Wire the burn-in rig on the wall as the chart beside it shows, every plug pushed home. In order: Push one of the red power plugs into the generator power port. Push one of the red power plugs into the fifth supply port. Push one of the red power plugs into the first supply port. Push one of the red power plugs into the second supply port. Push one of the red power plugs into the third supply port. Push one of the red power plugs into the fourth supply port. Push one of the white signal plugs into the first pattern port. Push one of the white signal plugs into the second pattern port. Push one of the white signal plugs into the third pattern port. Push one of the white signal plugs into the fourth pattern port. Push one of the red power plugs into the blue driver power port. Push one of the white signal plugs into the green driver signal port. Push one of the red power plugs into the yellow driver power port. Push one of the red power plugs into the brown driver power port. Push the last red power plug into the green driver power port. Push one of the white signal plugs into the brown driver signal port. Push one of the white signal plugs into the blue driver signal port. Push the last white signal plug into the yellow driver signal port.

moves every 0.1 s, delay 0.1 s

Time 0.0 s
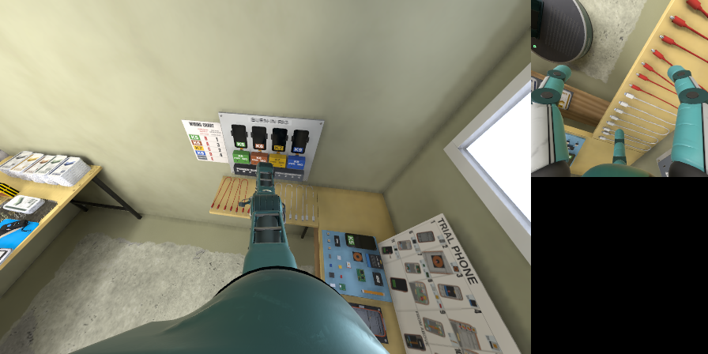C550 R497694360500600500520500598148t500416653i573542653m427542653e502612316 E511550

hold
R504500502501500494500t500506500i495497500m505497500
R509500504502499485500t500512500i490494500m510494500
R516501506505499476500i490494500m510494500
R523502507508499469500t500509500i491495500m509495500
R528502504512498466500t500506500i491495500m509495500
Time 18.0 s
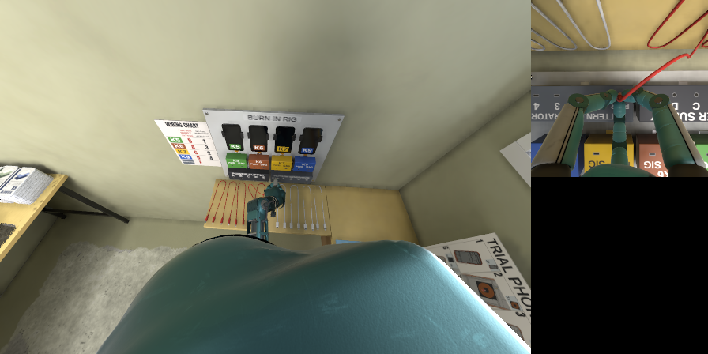C557 R514687363509546589416455531005t500489651i511506651m493504649e494647252 E470557

R500501505t502521487i477478479m510494494
R500500506t502521487i477478480m509494494
R500500506t502521487i477478480
R500501506t502521487i477478480m508495495
Rt502521487i477478479m508495495
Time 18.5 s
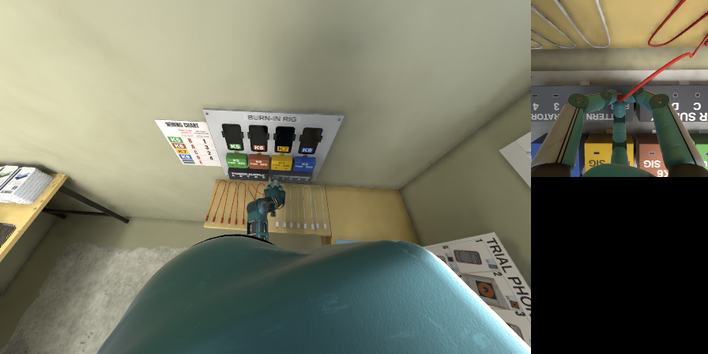C557 R514687364509544590416454530005t500489651i511506651m493504649e494647252 E470557

Rt502521487i477477479
Rt502521487i477477479m507495496
R501500506t502521486i478477479
R501500508499498500500t502521486i478477479m506496496
R501500509499497500500t502521486i478477479
R501500510t502521487i478477479m506496497
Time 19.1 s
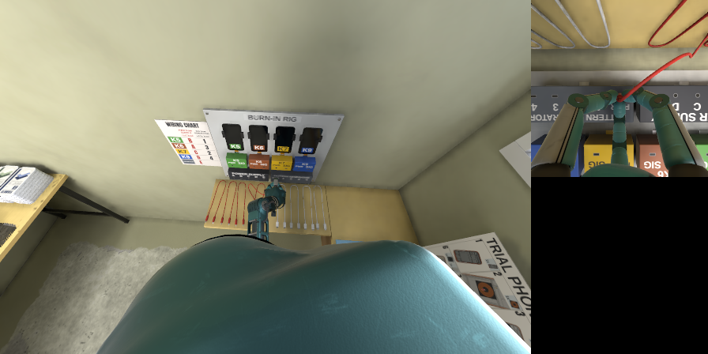C557 R514687365507545589416455529005t500489650i511506650m492504649e494647253 E470557

R501500511t502521487i478477479m506496497
R500500512t502521487i478476479m505496498
R500501512t502521486i478476479
R500500511t500519489i474485482m519489485
R501500512
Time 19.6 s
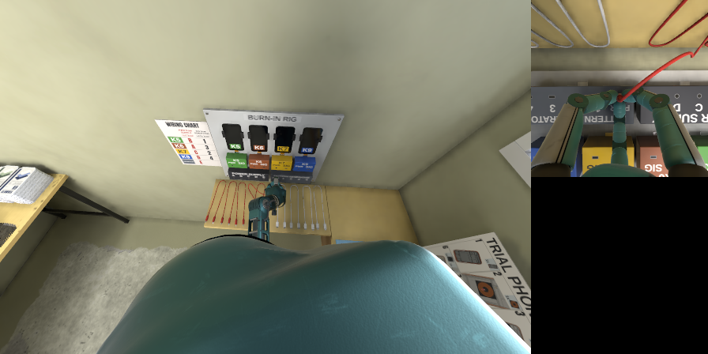C557 R514687366506545589416455529005t500489650i511506650m492504649e495647255 E470557

hold
hold
R500500506
R500500500
R500500498
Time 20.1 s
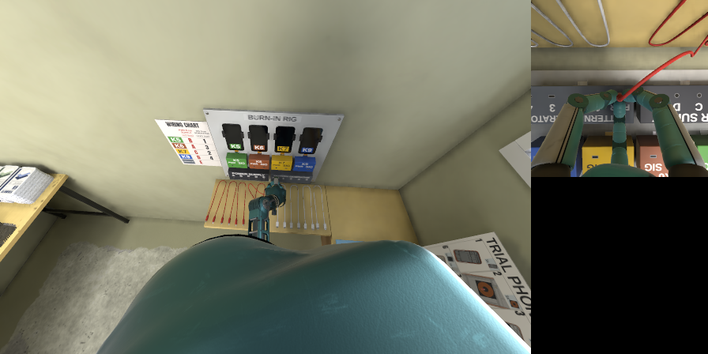C557 R514687366506544589416455529004t500489651i511506651m493504648e494647254 E470557

R500500497t500520488i474485481m517490487
R500500497
Rt500515492i480488487m511494493
Rt500516491i479488485m512493492
Rt500518490i476486483m514492490
Rt500515492i481488487m512493492
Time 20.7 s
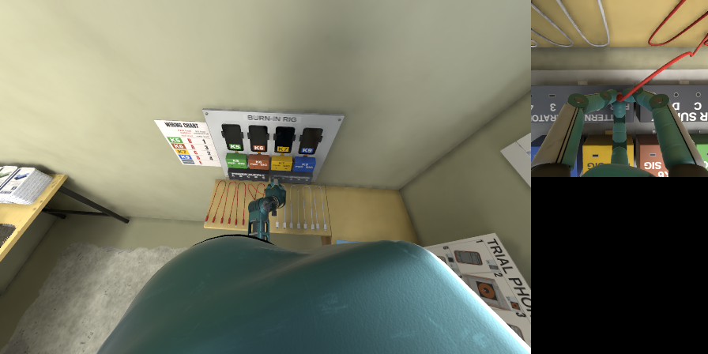C557 R514687364506544590416455528004t500488651i511506651m494504648e494647252 E470557

R500500499t500505497i493496496m504498497
R500500500t500499500i501500500m499500500
R500500501t500499500i501501500m499501500
R500500500t500498500i501501500m498501500
R500499495m498501500
R499497488
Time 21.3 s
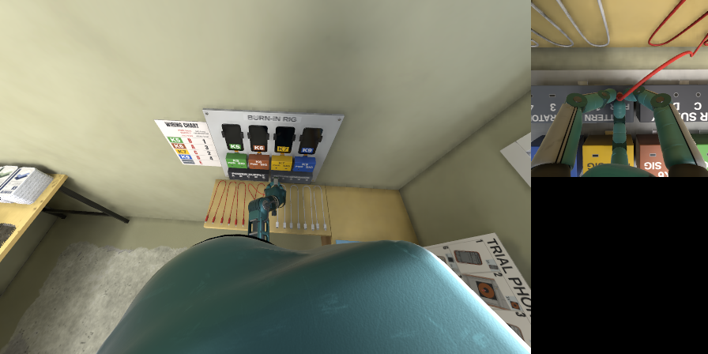C557 R514687364506544589416455528009t500486652i513508652m492504648e494647252 E470557

R499490480i500500499m499500500
R498483476500501501500t500499500
R497481480499508506500t500498500i502501500m497502502
R496484485497515512500t500497501i502501501m495503504
R494487487498521519500i502501501m494503504
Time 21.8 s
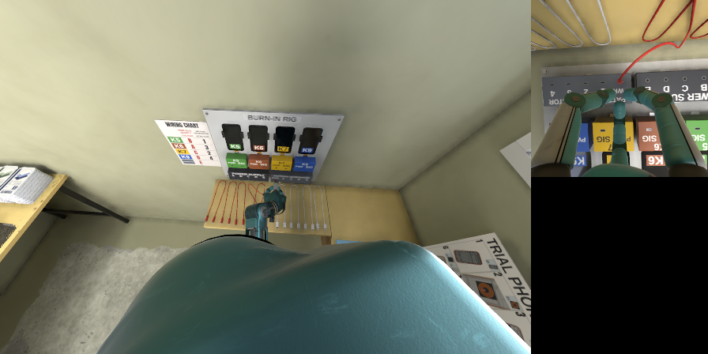C557 R513680354511546588421450536012t500484651i514508651m490506649e494647244 E470557

R493488487500526524500t500498501m495503503
R493491486503529526500
R494493487505529526500
R495495488506529525500
R495497489505529525500
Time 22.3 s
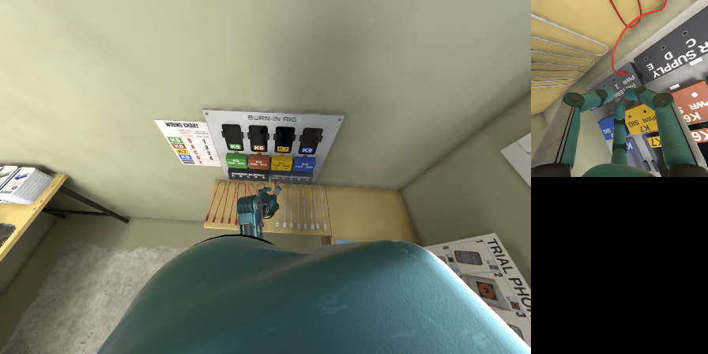C557 R510675346531552580476423559019t500482652i515509652m485509652e494647246 E470557

R495499489505529525500
R495499489504530525500
R494499488503530525500i501501500
R493499488503529525500
R492501487501529525500
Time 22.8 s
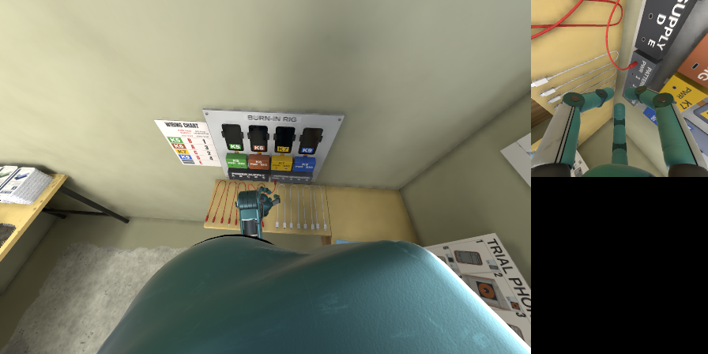C557 R507674339545564562546424546020t500482652i516509652m484509652e494647249 E470557

R492502487499530525500
R492504487497531524500
R493507487495531523500
R494512487493531522500
R495517487491531520500
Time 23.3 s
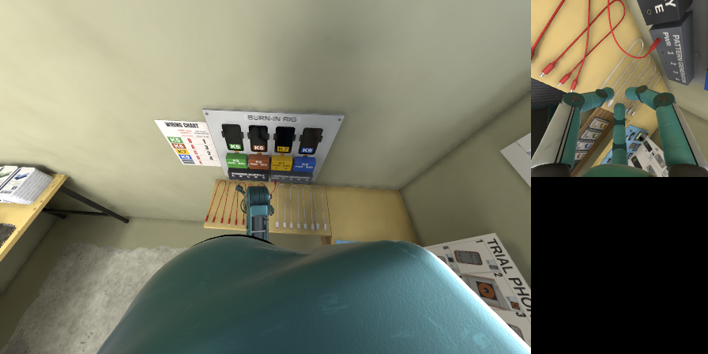C557 R502677331539586533590457506020t500482652i516509652m484509652e494647252 E470557

R496521488489532519500
R496525490487531519500
R497528492487529518500
R498530493487526516500
R499527494489520514500
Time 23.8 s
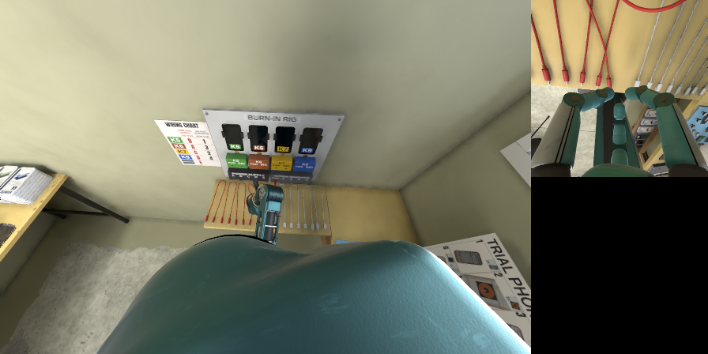C557 R499691324514599495590485458020t500482652i516509652m484509652e496647256 E470557

R499522496492515511500
R499512498496508506500
hold
R500500500
hold
R500502500500498500500
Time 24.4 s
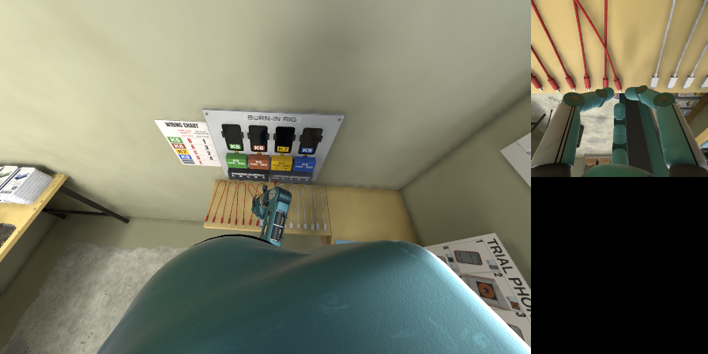C557 R499699322498599484582492443020t500482652i516509652m484509652e497646258 E470557

R498512498500489500500
R496521496500480500500
R497519497500481500500
R499514499500488500500
R500509500500494500500
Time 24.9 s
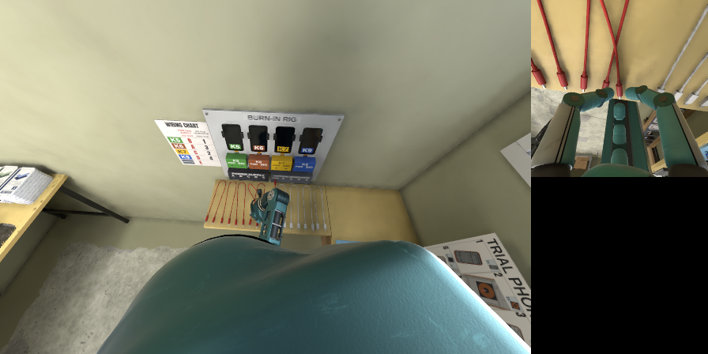C557 R498706321502599484593492463020t500482652i516509652m484509652e497646260 E470557

R500505500
R500504499
R500505498
hold
hold
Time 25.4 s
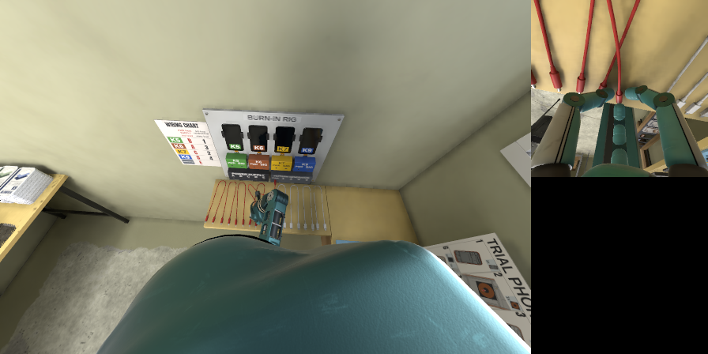C557 R498709321503599484594492468020t500482652i516509652m484509652e497646261 E470557

R500502500
hold
Rt500503500i499499500
Rt500505500i497498500
hold
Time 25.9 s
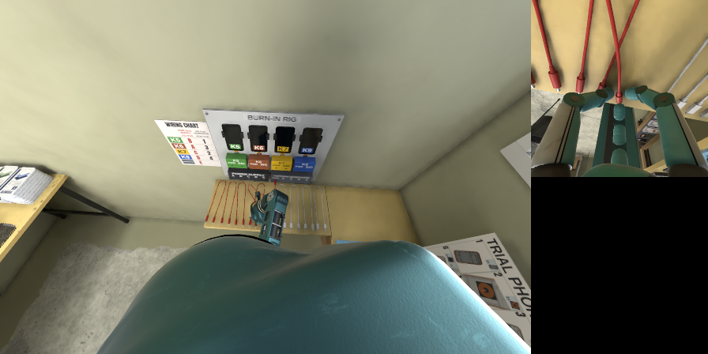C557 R498709321503599484594492468020t500482652i516509652m484509652e497646261 E470557

Rt500505500i497498500
Rt500499500i496498501
hold
Rt500503499i499499499m502499500
Rt500508498i496498497m505497498
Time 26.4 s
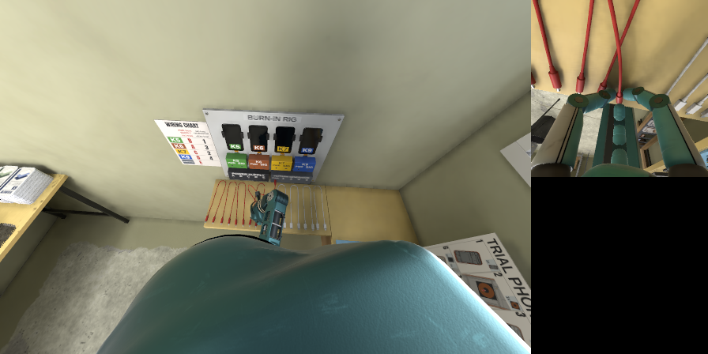C557 R498709321503599484594492468016t500485653i512507653m484509652e497646261 E470557

hold
Rt500506498i496497497
hold
hold
R500497500t500507496i492495495m508495496
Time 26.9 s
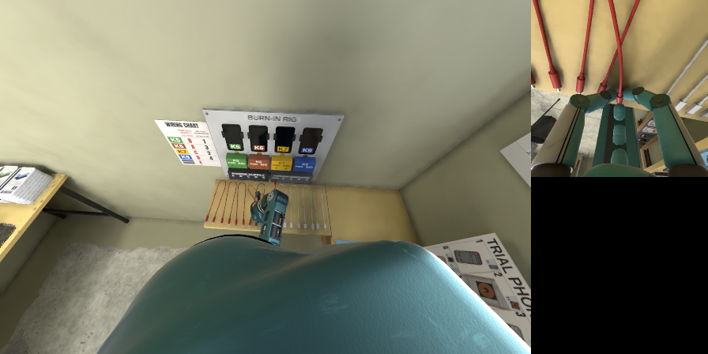C557 R498709321503599484594492468014t500487653i512507652m484509652e498646261 E470557

R500493500t500508496i491495495m509494496
R500487500t500509495i490494494m508495496
R500482500501499499500t500510495i489493494m507496497
R500479501505493496500i488493493m508495496
R499477503509487492500t500510495i488492493
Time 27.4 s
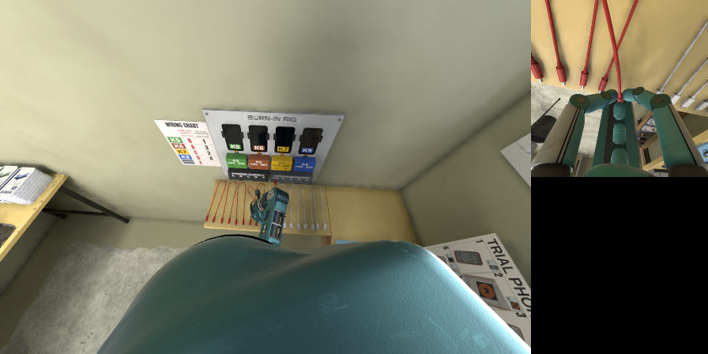C557 R498704321503599485595492469010t500488652i512507651m487507651e497646260 E470557

R498473507513480488500i488492493
R497471509515474486500
R497474512515471486500
R498480513513471485500
R498487515511471484500i488492493
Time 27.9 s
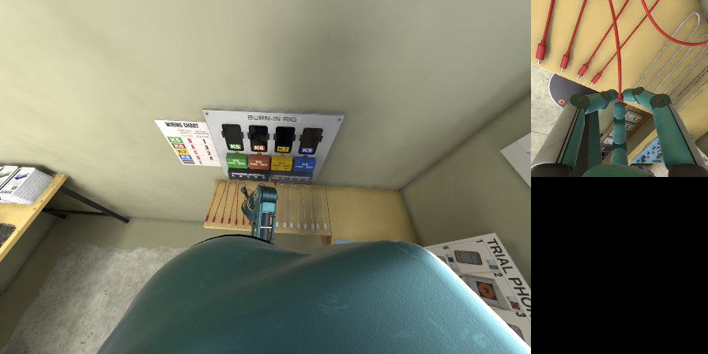C557 R497689326525596515596474504010t500488652i512507651m488507651e495647254 E470557

R499492516509471483500i488492493
R499496515507470482500i488492493
R499498514505470482500i488491493
R499500514503471481500t500511494i487491492
R500502514502471480500i488491493
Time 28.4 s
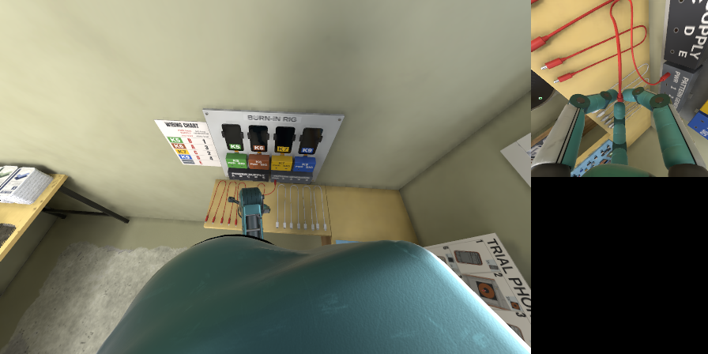C557 R497685335536580548567442546010t500488652i512507651m488507651e494647253 E470557

R500502514501471480500i489491493
R499502514500471480500t500510495i489491493
R499502514499471480500t501511494i487490492m509495495
R500502514497471480500t501510495i489491493m507496496
R500502516496470480500t501512494i487490491m509495495
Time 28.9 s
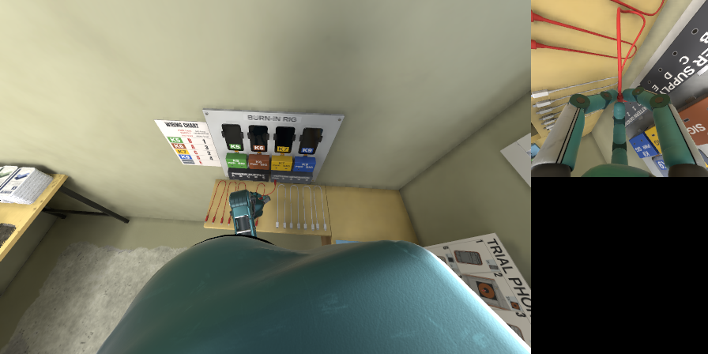C557 R497685343531566568508427568010t500489652i512507651m488507651e493647253 E470557

R500502517495470481500t501513493i485488490m511494494
R502503518494471481500t501514492i483487488m513493492
R503503519494471481500t501514492i484487489
R504503519495473481500t501514492i484487489
R505503518496476483500i484487489
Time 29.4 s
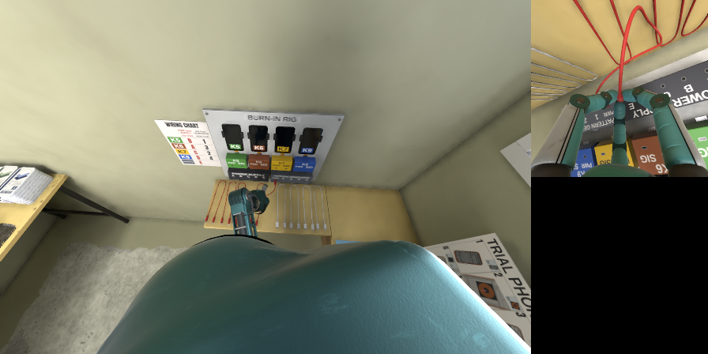C557 R497687353514565575445443561009t500489652i512507651m488507651e492647257 E470557

R504503515497480485500t501514493i484487489
R502502511498485488500t501514493i484487489
R501500506499492493500t501512494i487488491m510495495
Rt501510495i489490493m507496497
Rt501510495i489490493
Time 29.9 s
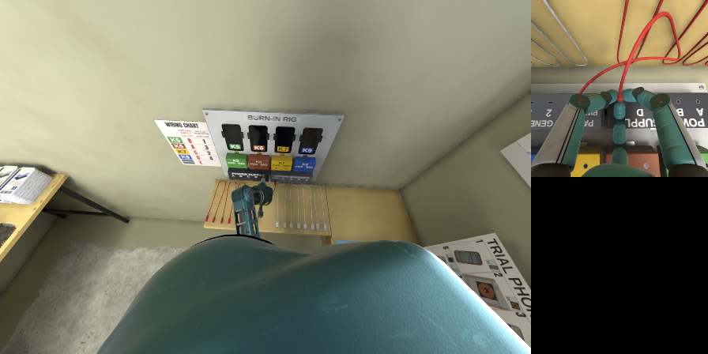C557 R499688360506567574416463540009t500489652i512507651m488507651e492646260 E470557

Rt501510495i489490493
R500500500t501510494i489489492m507497496
R501500504500501500500t501510494i489489492
R501500508500502500500t501510494i489489492
R501500508t501511495i489489493
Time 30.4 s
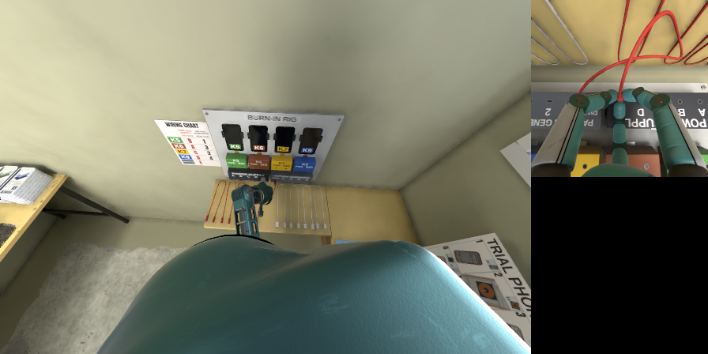C557 R499688362506567574416463541009t500488652i512507651m488507651e492646261 E470557

R500500506t501511495i489489493m506497497
R500500504t501511495i489489492
R500500502t501511494i488488491m507497496
R500499502t501513493i486487490m509495495
R500499502501500500500t501511494i488488491m507497496
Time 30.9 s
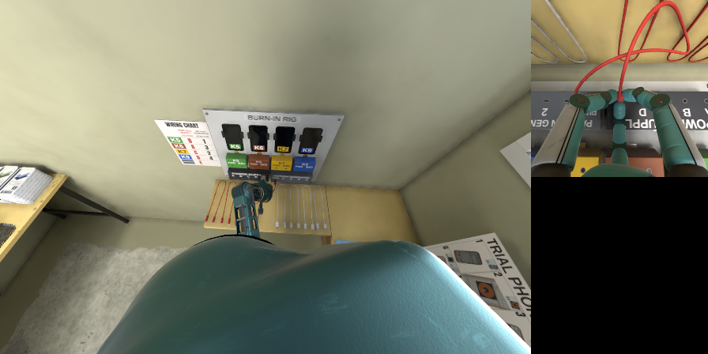C557 R500688364507567574417463541009t500489652i512507651m488507651e491646264 E470557

R500498501504500500500t501511494i488488491
R500498501509500500500t501513493i486487490m508496495
R500498500514500499500t501514492i485486489m510495494
R500498500516500499500t501515492i484485488m511494493
R499499500510500499500t501515492i484485488m508496496
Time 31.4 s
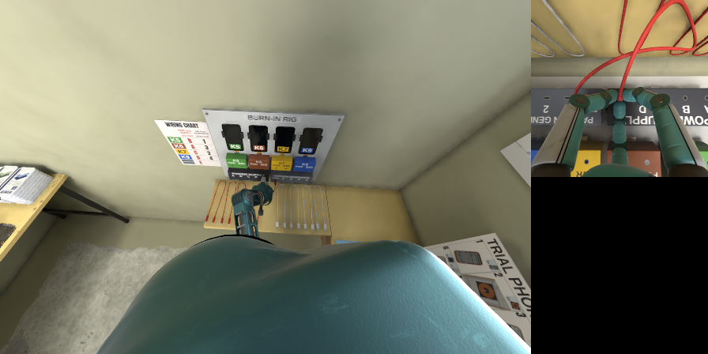C557 R500687364508555583416458536006t500489652i511507651m491505649e492646259 E470557

R499500501504500500500t501515492i484485488m504498498
R500500501t502515492i485485488m503499499
Rt502514492i485484488m503499499
Rt502518489i481482484m506497497
R500501501504500500500t502522486i476479479m511494493
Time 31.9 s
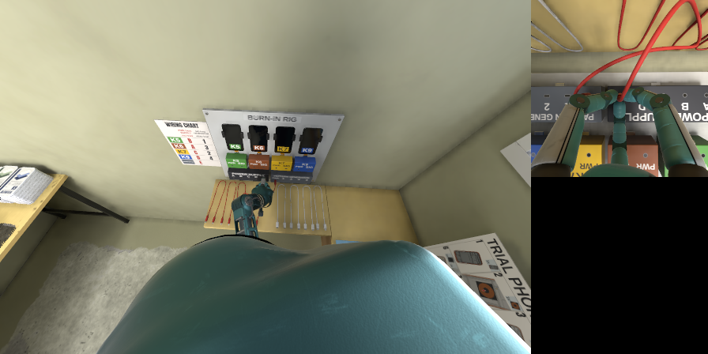C557 R500687364508550586416456533005t500489652i511507651m492504648e493647255 E470557

R499502501507501499500t502523486i475479478m512494493
R499502502505501499500t502523486i475479478
R500501504502500500500t502521487i477480480m509496495
R500501505t502522487i476479479m511494494
R500501506t502522486i475478478m510495494
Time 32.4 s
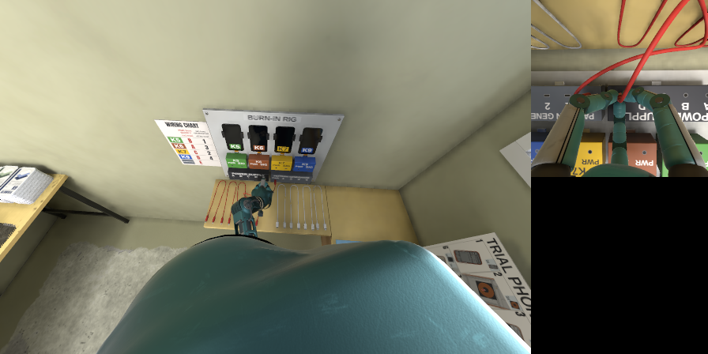C557 R500687364509543590416455530005t500489651i511506650m493504648e493647254 E470557

Rt502522486i475478478
Rt502522486i476478478m510495495
Rt502522486i477478479m509495495
R500500505t502522486i477478479m509496495
Rt502522486i476478478m509496496
R500501507500501500500t502522486i476477478m508496496
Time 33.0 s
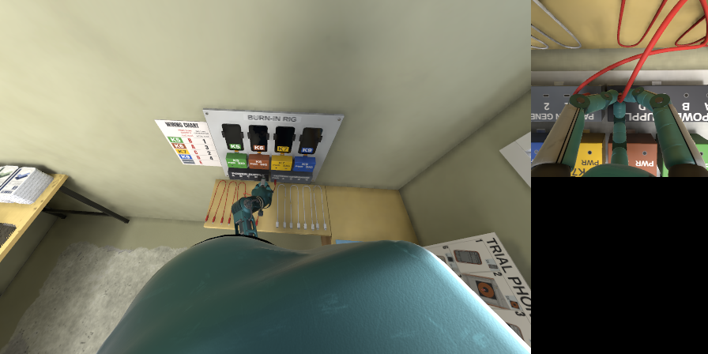C557 R500687365509543590416454530005t500489651i511506650m493504648e493647255 E470557

R500501509500502500500t502522486i476477478m508496496
R500500511t502522486i477478479m508496496
R500501512t502522486i477478479m507497497
R500501513t503522486i477477479m507497497
R500501511t503522486i477477479m507497497
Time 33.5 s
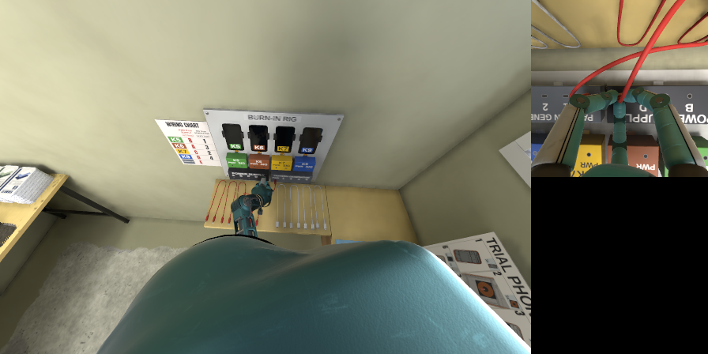C557 R500687367511544589417455532005t500490651i511506650m492505648e492647257 E470557

R500500511t500521487i475485482m519489485
hold
hold
hold
R500500505
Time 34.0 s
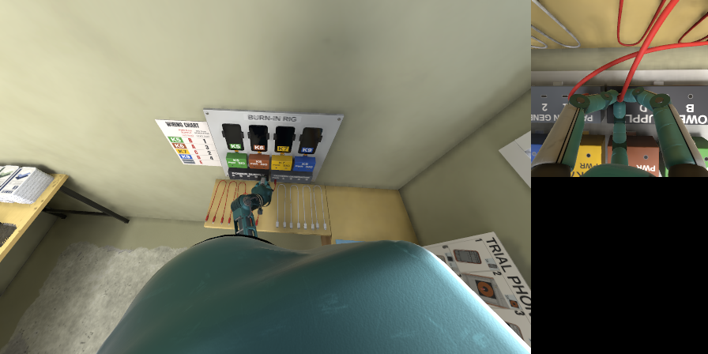C557 R500687367511544589417455532005t500490651i511506650m493504648e492647258 E470557

R500500500
R500500498
R500500497m518490487
R500500497
Rt500516491i480489487m511493492
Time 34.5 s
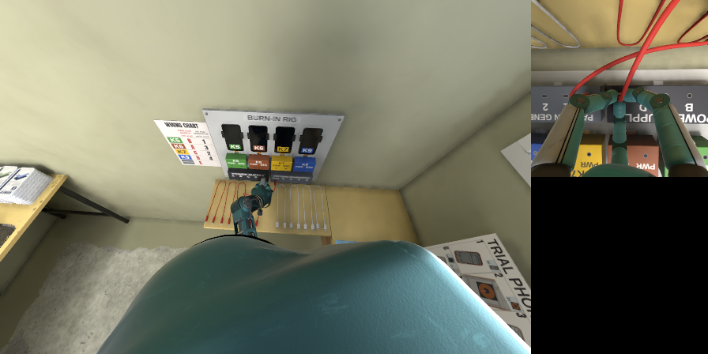C557 R500687365510543590417454532005t500489651i511507651m493504648e492647254 E470557

R500501497t500517490i479488486m512493491
Rt500519488i477486483m515492489
Rt500516491i481489487m512493491
R500501499t500505497i493496496m504498497
R500500500t500499500i501500500m499500500
Rt500499500m499501500
R500500499t500498500i501501500m498501501
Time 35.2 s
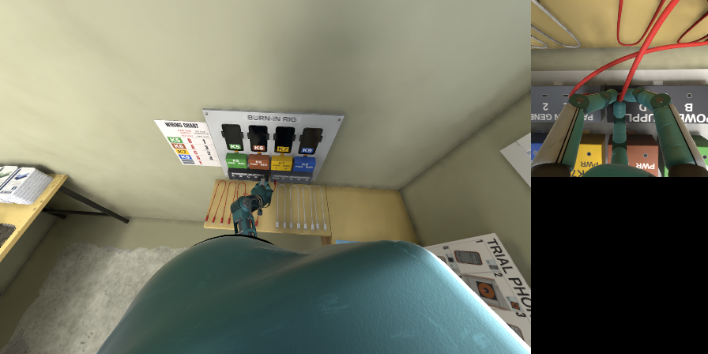C557 R499687365510543590417454532006t500488652i512507651m493504648e492647255 E470557

R500499494i501501499m498501500
R499497488t500499499m498501500
R499490480m499500500
R498483476500501501500t500497500i501500501m499501501
R495482480499507506500t500497501m496502503
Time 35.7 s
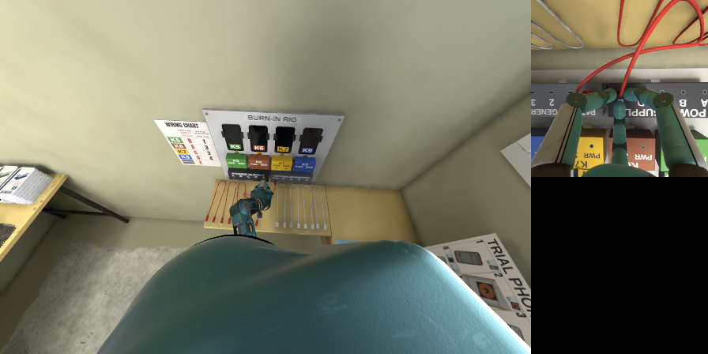C557 R499685360511544589417455532011t500486651i514508650m491505648e493647250 E470557

R491484487498513512500t500497501i501501502m495503504
R485486489500519519500t500498501m495503503
R480487488502523524500i501501501
R478489488504525525500m498501501
R477492488505526525500
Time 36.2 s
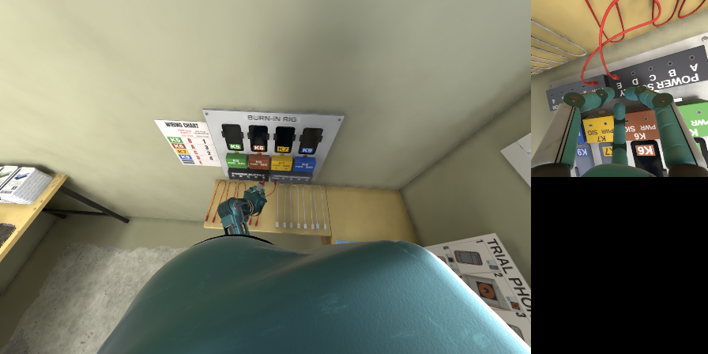C557 R493676351522548585444435551019t500482652i516509652m485508652e493647249 E470557

R477495488506526525500
R477496489506527525500
R476498490505527525500
R475499490503527524500
R474500489502527524500
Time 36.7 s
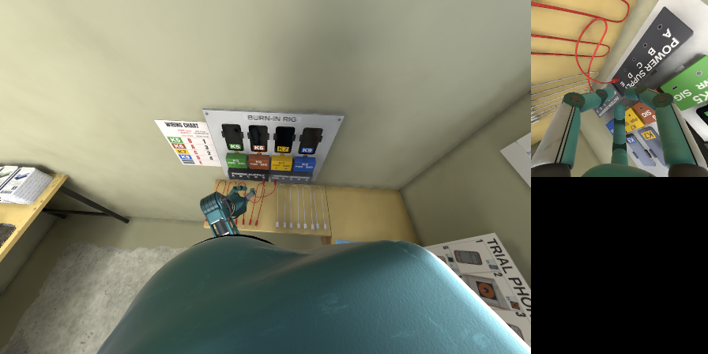C557 R481674344540553575507417555020t500482653i516509653m484509652e490647255 E470557

R472500489501527524500
R471500489500527524500
R471501489499527524500
R470502490497527523500
R471504491496528522500
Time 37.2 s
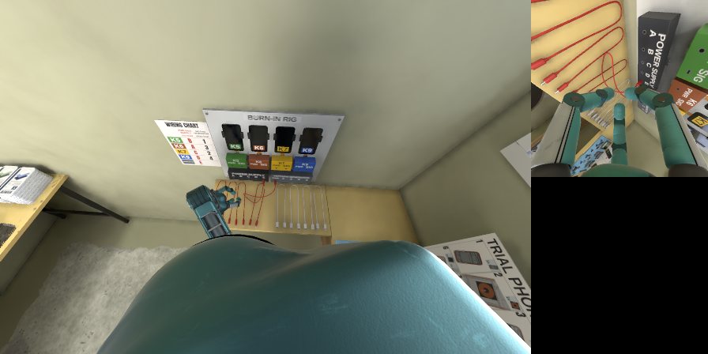C557 R465674338545572553567433533020t500482653i516509653m484509652e485645262 E470557

R472507491495529521500
R474510491494529520500
R475514491492530519500
R477518492491530518500
R479522493491530517500
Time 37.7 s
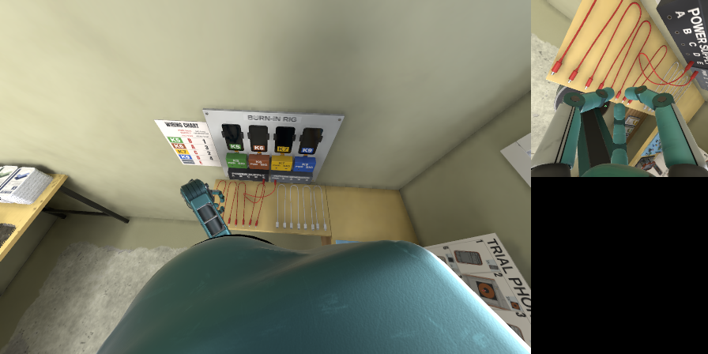C557 R450679332535591521594466492020t500482653i516509653m484509652e481644267 E470557

R481526493490530517500
R484527494490528516500
R488527496490525515500
R492524497492520513500
R495519498494515510500
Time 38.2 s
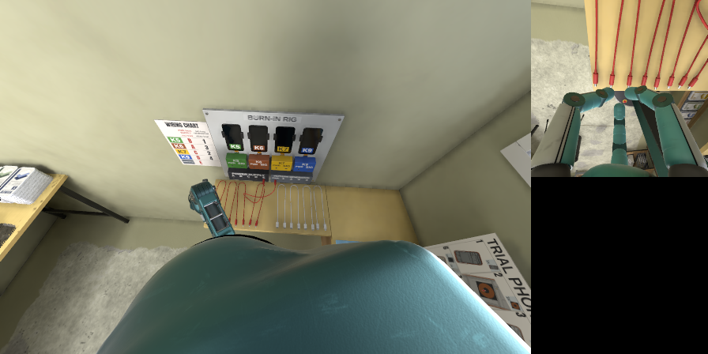C557 R439694328508599490583488446020t500482653i516509653m484509652e482644268 E470557

R498510499497508505500
R499503499499503502500
hold
hold
R501511502500498500500
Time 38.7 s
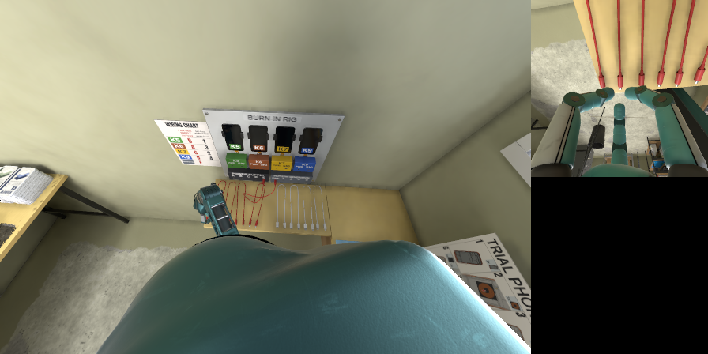C557 R437699327496599484575492435020t500482653i516509653m484509652e484644267 E470557

R502522502
R502521502500499500500
R501514501501499500500
R500509500
R500506499
